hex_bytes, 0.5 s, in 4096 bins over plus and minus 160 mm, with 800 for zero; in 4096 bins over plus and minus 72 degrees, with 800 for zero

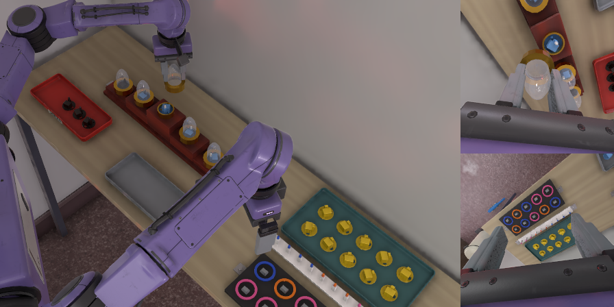R 80 908 533, 0 100 0, -34 0 94, 94. L -98 1123 1105, 1 100 1, -98 1 -18, 35. Base. Camera 1323, 4 80 60, 100 -5 0

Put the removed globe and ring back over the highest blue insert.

8008008008008008000008D98F5A5B800800800AAC800800800
